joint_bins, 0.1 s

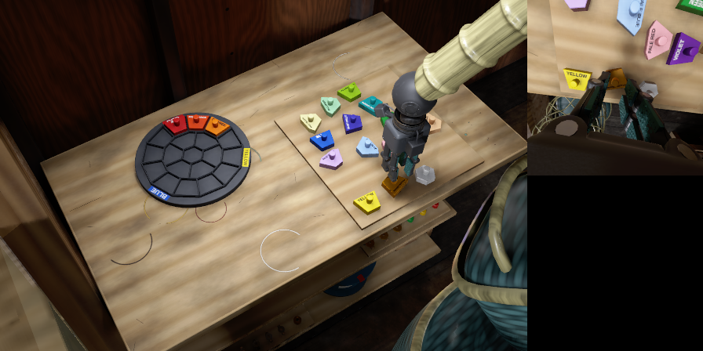R joints 160 24 -2 135 -47 -30 49, 506 -318 89, 0 0 -100, -29 -96 0, 28. Torso joints 447. Base. Camera 37 391 1188, 47 -34 -81, -63 -78 -4

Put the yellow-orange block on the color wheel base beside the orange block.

124 126 127 129 126 134 130 63 128 128 128 128
